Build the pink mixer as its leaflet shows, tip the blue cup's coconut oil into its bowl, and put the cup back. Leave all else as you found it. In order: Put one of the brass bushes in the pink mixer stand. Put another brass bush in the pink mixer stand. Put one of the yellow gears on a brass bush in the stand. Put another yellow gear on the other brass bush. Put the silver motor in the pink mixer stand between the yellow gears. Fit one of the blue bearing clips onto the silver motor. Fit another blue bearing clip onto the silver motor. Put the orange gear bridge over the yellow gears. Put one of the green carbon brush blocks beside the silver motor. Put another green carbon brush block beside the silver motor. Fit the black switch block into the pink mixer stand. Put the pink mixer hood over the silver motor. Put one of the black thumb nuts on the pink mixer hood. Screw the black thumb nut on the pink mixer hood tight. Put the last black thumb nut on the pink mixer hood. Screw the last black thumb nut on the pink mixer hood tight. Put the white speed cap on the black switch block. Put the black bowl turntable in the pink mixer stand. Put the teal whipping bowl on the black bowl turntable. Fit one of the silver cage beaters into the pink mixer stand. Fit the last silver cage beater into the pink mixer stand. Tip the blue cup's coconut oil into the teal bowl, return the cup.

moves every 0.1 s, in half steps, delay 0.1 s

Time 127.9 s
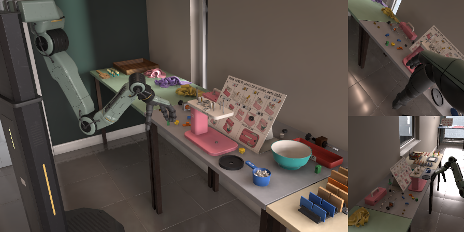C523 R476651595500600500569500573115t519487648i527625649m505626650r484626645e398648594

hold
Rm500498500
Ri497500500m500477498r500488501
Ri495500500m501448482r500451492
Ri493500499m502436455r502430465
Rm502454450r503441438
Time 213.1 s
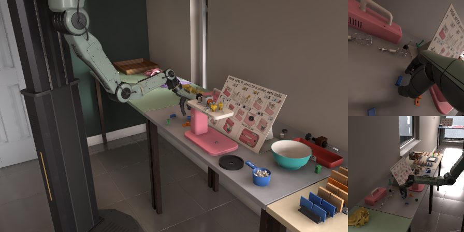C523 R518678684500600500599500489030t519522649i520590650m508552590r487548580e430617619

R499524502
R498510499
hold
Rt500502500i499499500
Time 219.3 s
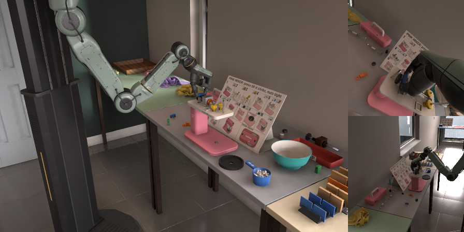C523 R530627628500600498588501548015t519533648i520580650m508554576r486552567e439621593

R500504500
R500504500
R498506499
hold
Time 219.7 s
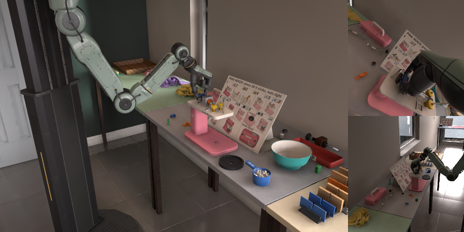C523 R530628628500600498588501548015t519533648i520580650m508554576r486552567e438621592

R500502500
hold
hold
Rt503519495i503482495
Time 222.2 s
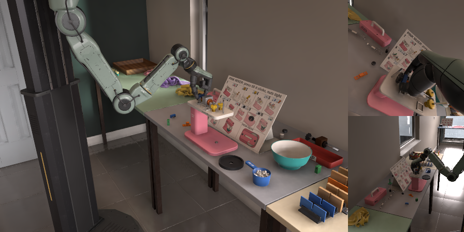C523 R530629628501600498588500548014t520533648i520579649m508554575r486552567e438622592

hold
R502500501
hold
hold
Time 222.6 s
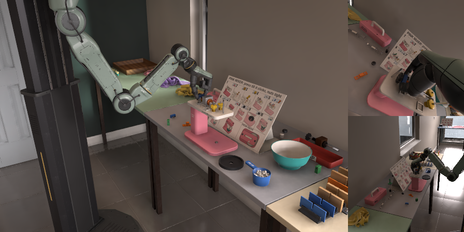C523 R530629628501600498588500548015t520533648i520579649m508554575r486552567e438622592

hold
Rt502527491i504475491
Rt501511498i502490498
Rt500499500i500501500
hold
Ri500501500
Rt500500499
Rt500498500i499502500
Rt500493500i499507500m500499503r500499503
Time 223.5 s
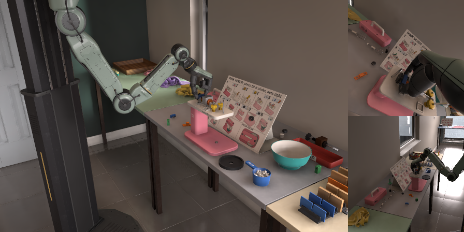C523 R530629628501600498588500548019t520530648i520581650m508554575r486552567e438622592

Rt500493500i499507500m500499507r500499506
Rt500496500i500504500r500499506
Rt499500500m500500507r500499507
Rt500501500m499500507r501499506
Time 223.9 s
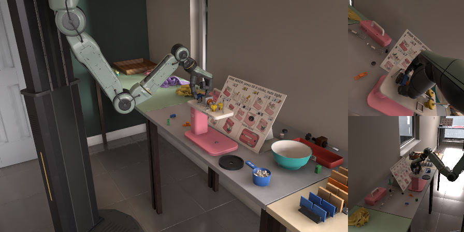C523 R530629628501600498588500548028t520524648i520588650m508553583r486550574e438622592

Rm499500506r501498505
Rm500500503
Rm500500502
Rr500500501
R498484499
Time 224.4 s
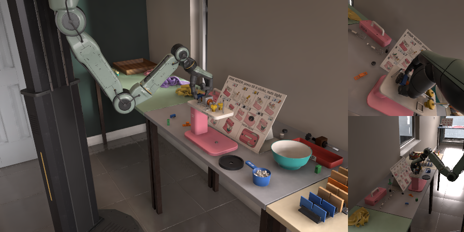C523 R530629628501600498588500548027t520525648i520588650m508552589r487548579e438622592

R498468499t500498500i500502500
R494466508
R488474521
R479490539497498500500
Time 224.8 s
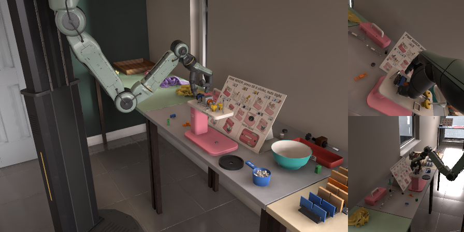C523 R529623629501600498588500548029t519523648i520590650m508553589r487549580e440620594

R471506556496496499500
R460526573496494499500
R451540587496492499500
R449552593498492499500
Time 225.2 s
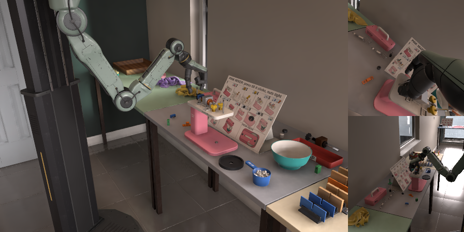C523 R522626643502600495586501551030t519523648i520590650m508553589r487549580e434622600

R449564593502492501500
R450572588503492502500
R451576587504492501500
R451578584506492502500
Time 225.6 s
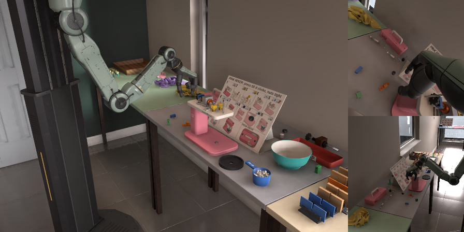C523 R509643666501600495582502557030t519523648i520590650m508553589r487549580e425625602

R451580581506492502500
R453582578506492502500
R456582575506492502500
R463576563506494499500
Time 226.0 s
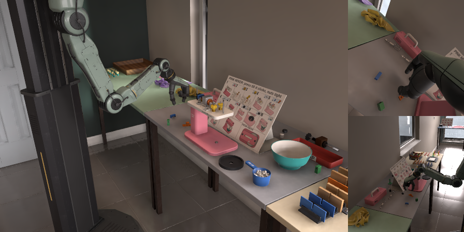C523 R499659682500600498579502561030t519523648i520590650m508553589r487549580e419626604

R473568547
R482554529504498501500
R490540515
R495522506
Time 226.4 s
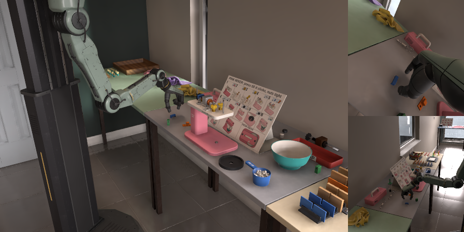C523 R494673691499600500578501563030t519523648i520590650m508553589r487549580e417626605

hold
hold
R498514506501502498500
R494530513500502497500
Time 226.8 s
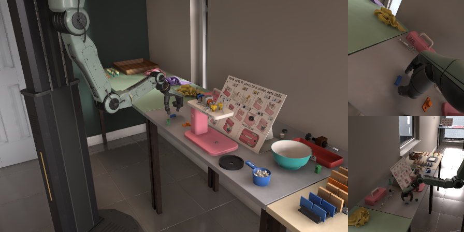C523 R493675692500600501578500563030t519523648i520590650m508553589r487549580e416626605

R495534509
R499528504
R500516500
hold
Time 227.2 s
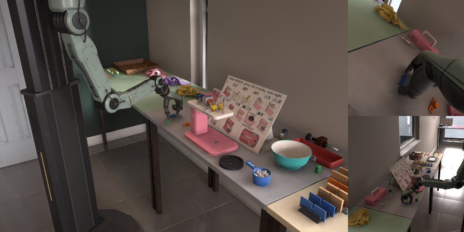C523 R492682694500600500578500562030t519523648i520590650m508553589r487549580e416626605

hold
Rt500502500i499499500
Rt500505500i500496500
Ri500496500
Rt500504500i500495500
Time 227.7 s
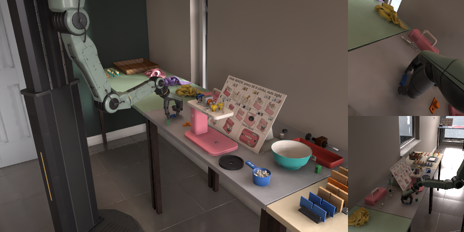C523 R493682694500600500578500562026t520526648i520588650m508553589r487549580e416626605

Rt500503500i500496500
Rt500503500i500496500
Rt500503500i500495500
Rt500503500
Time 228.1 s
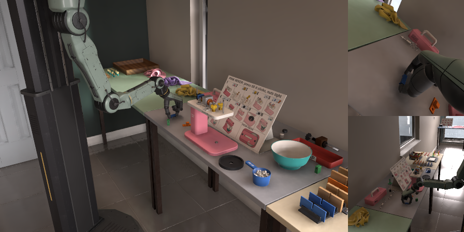C523 R492682694500600500578500562019t520530648i520583650m508553589r487549580e416626605

Rt500503500i501495500
Rt500499500i500499500
Rt500505499i501493498m500500499r500500499
Rt501512497i502488496m500500496r500500496
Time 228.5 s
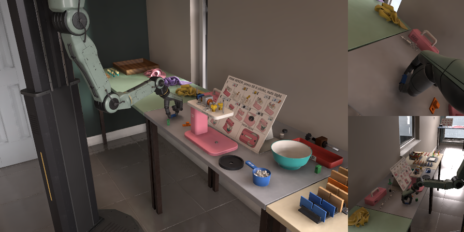C523 R492681694501600500578500562018t520530649i520581650m508553589r487549580e416626605

Rt501516496i502485496
Rt501516496m500500496r500500496
Rm500500496r500500497
Rm500500496r500500497
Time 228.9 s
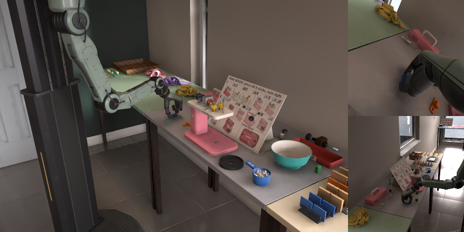C523 R492682694500600500578500562015t519532648i521579650m508553585r487549575e416626605

Rm500500496r500500497
Rm500500496r500501497
hold
R500492500m500500497r500501497
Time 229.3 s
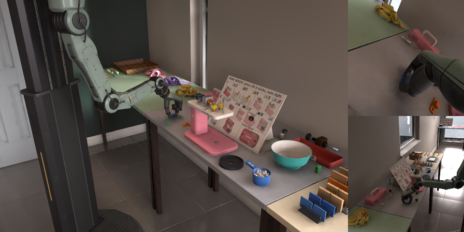C523 R492682694500600500578500562015t519532648i521579650m508553579r487549571e416626605

R500480500
R500464500t502515496m500501498r500501497
R500452497
R503442487500502500500
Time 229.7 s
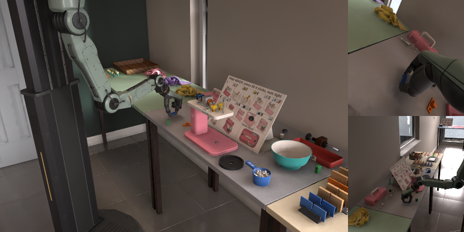C523 R493676694501600500578499562015t520532648i520579650m508553577r487550568e416626605

R505438468
R510436446500502500500
R513432423500502500500
R515430407500502500500
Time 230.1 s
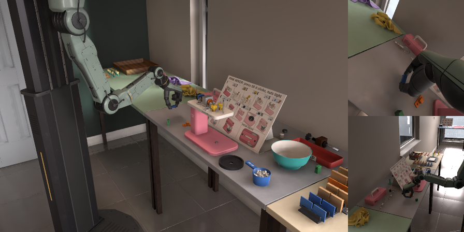C523 R494662685501600501579498561015t520532648i520579650m508554576r487551567e415628601

R517432398500504500500
R520434398500504500500
R521434397499504502500
R524434396499504502500
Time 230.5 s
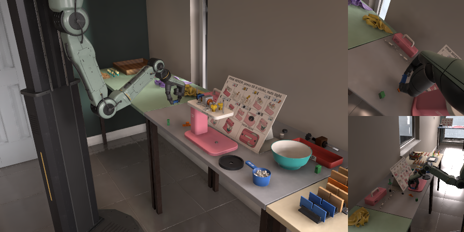C523 R498646663502600502581497559015t520532648i520579650m508554576r487551567e414629594

R528434397497504500500
R535436398497504500500
R541438400497504500500
R552442403497506500500
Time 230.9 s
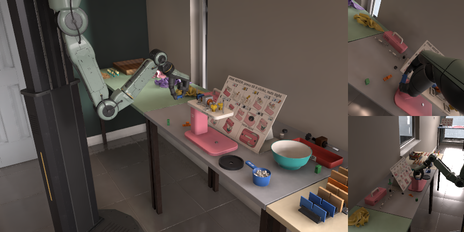C523 R505632640503600502582496557015t520532648i520579650m508554576r487551567e420628591

R560446405498506503500
R572452409498508503500
R584460414497508500500
R587472426497508500500
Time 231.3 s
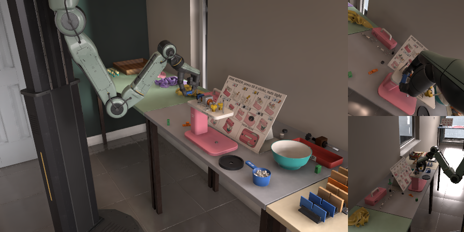C523 R519620620502600502585498553015t520532648i520579650m508554576r487551567e436623587

R589486440499508502500
R579502455500508500500
R564518471498506499500
R544528484498504499500
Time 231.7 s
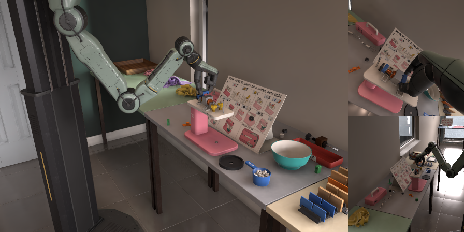C523 R537619608500600502588499548015t520532648i520579650m508554576r487551567e448617584

R523532493
R510526497
R503514500
R500504500
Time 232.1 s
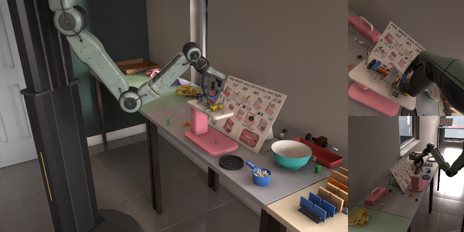C523 R542625606500600501588499547015t520532648i520579650m508554576r487551567e447617583

hold
hold
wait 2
R499500502
hold
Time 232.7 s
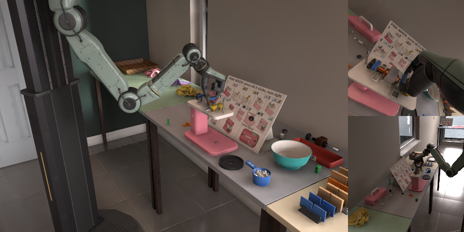C523 R542625606501600501588499547015t520532648i520579650m508554576r487551567e447617583

hold
hold
R500500500502500501500t503514497i502485496m500500499r499501500
R500502500503500502500
R501502498503500502500
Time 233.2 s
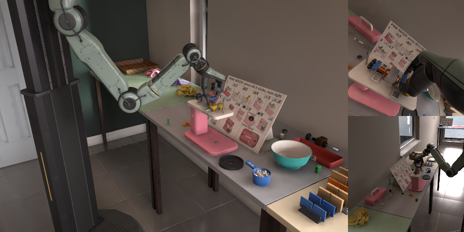C523 R542625606500600502588499547016t521532648i520579650m508554576r486551567e447617583

R501502498505500504500
R501502498505500504500
R501504498505500504500
hold
